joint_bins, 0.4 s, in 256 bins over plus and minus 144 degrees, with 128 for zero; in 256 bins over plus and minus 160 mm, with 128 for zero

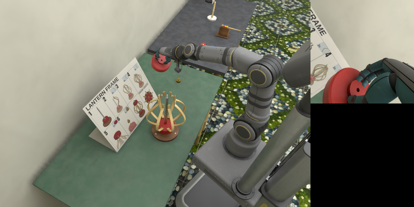R joints 2 1 -1 113 38 8 -57, 565 1 335, 41 -14 -90, 89 27 36, 27, tips 14 19 104, 21 58 105, 5 58 105. Torso joints 583. Base. Camera -57 639 1066, 46 -44 -77, -69 -72 0

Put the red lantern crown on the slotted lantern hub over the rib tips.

124 117 124 134 141 139 111 37 128 128 128 128 128 128 128 128 128 128 128 128 128
